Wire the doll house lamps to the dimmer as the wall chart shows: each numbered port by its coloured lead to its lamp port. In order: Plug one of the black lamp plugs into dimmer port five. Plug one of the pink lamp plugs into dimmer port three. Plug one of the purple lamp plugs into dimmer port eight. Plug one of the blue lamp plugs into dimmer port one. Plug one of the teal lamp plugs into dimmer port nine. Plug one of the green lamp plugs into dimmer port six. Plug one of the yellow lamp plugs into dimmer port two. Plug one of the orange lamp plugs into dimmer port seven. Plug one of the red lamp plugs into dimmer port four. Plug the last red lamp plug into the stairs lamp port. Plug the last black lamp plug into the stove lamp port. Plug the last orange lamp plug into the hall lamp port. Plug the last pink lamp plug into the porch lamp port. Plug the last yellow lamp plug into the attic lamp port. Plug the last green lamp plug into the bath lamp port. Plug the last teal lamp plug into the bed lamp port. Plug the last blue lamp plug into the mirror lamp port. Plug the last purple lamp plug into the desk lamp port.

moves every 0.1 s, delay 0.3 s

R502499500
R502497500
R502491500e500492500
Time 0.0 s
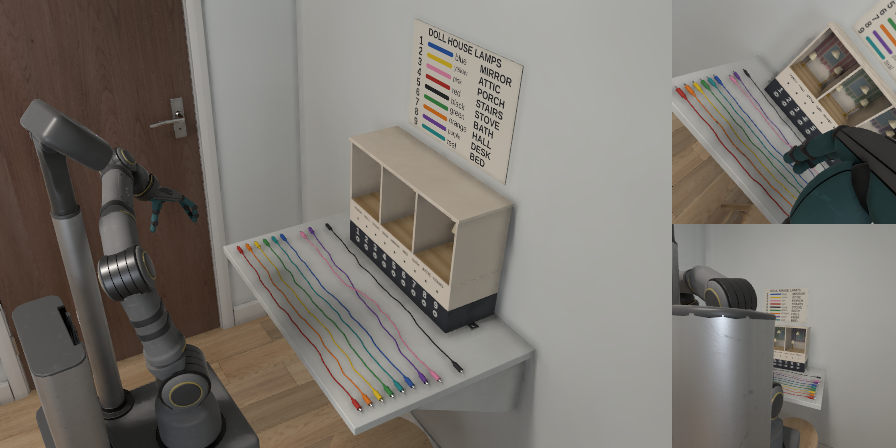C533 R401718592500600500585500553081t513490603i518589604m503590605e402689502

R501483499e500483500
R501474499e500476500
R501468499e500474501
R502470500e500474501
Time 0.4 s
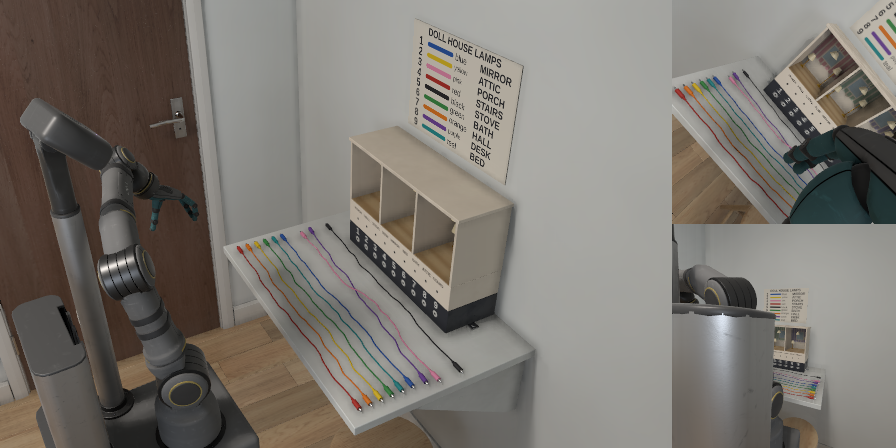C533 R401716592500600500585500553081t513490603i518589604m503590605e402687502

R502472500e500474501
R501474500e500474500
R501473499e500474500
R502474499e500474500
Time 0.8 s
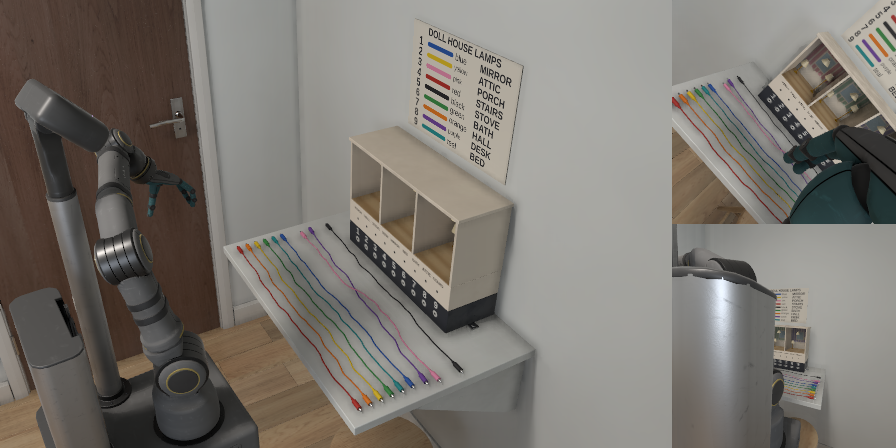C533 R401704592500600500585500553081t513490603i518589604m503590605e402678503

R502476499e500474499
R502482500e500475498
hold
hold
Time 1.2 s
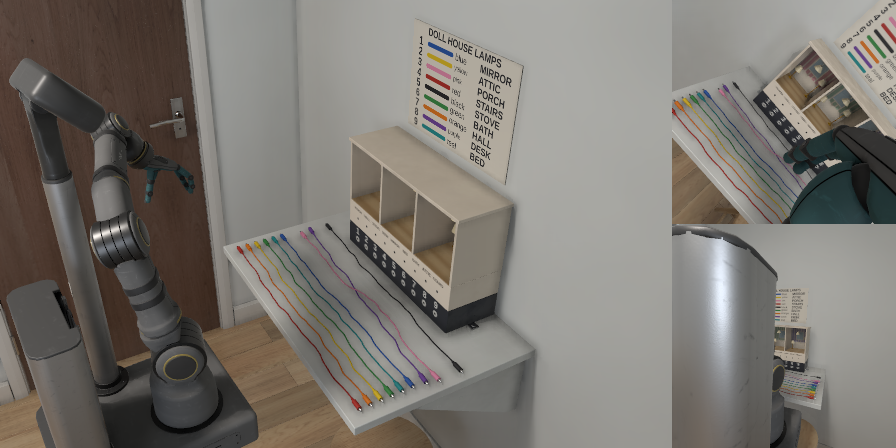C533 R401696592500600500585500553081t513490603i518589604m503590605e402668503

hold
hold
B501503499
B505512498
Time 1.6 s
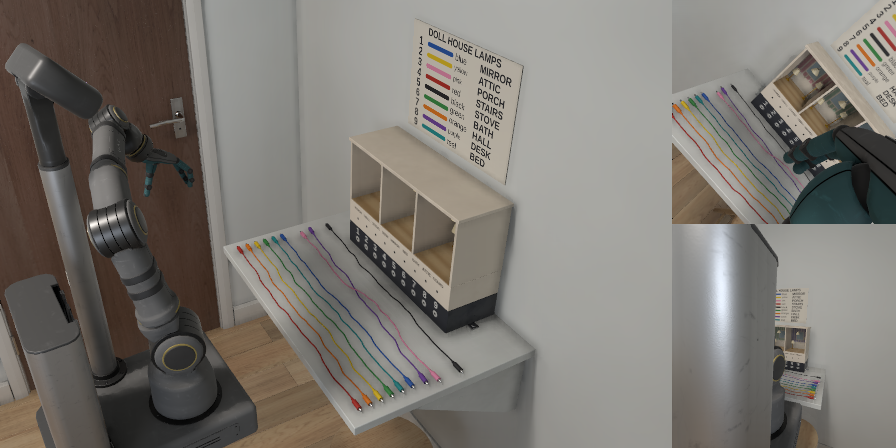C533 R401694592500600500585500553081t513490603i518589604m503590605e402664502

B510523496
B515534495
B519544493
B522551492
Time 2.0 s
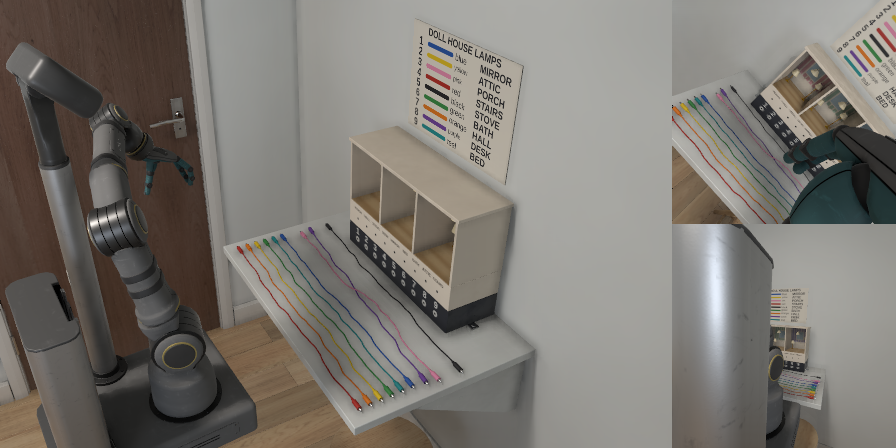C533 R401694599500600500585500552081t513490603i518589604m503590605e401664508

B524556491
B525558490
B525557490
B524555491
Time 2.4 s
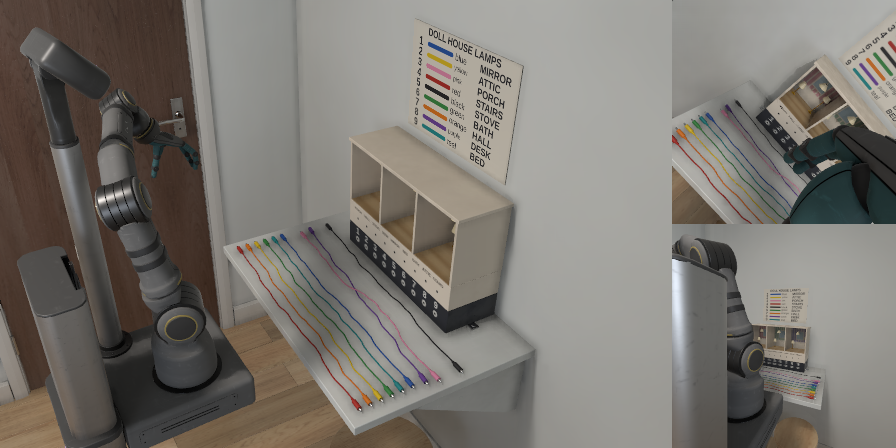C533 R400694621500600500586500550081t513490603i518589604m503590605e398664531

B522550492
B518542493
B514532494
B509522496
